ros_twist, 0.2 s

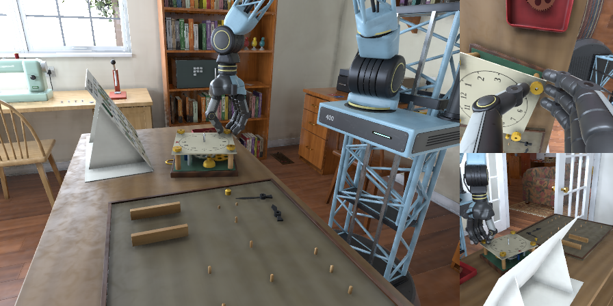R 490 -197 100, 0 1 -100, -100 8 0, 25, tips 0 -24 175, 30 19 177, 0 24 178, -30 19 177. Base. Camera 912 663 396, -42 -83 -38, -89 45 2

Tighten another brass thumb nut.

twist: {linear: {x: 0.000, y: 0.000, z: 0.000}, angular: {x: 0.00, y: 0.00, z: 0.00}}
gripper: {position: 0.038}
thumb: {thumb_x: 0.000, thumb_y: -0.035, thumb_z: 0.000}
index: {index_x: 0.000, index_y: 0.031, index_z: 0.005}
middle: {middle_x: 0.000, middle_y: 0.021, middle_z: 0.000}
ring: {ring_x: 0.000, ring_y: 0.032, ring_z: 0.005}
cmd_vel: {linear: {x: 0.000, y: 0.000}, angular: {z: 0.00}}
